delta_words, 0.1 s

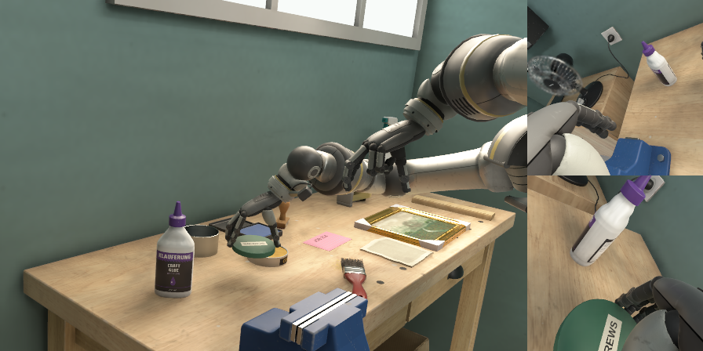R 15 399 1078, 2 100 -1, -99 2 -10, 81, tips 13 -13 102, 18 88 104, 3 87 105, -11 83 102, -23 82 89. L 204 195 846, 0 100 0, 99 0 12, 81, tips 13 11 103, 20 -89 104, 5 -89 105, -8 -34 56, -18 -33 50. Camera 480, 2 23 97, 100 -9 0

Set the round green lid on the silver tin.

R left 37 up 4 away 36 cw 1 tipright 2 close 7t499514503i500492503m500494501r500497501l500501500 L left 1t500500500i500500500m500500500r500500499l500500500
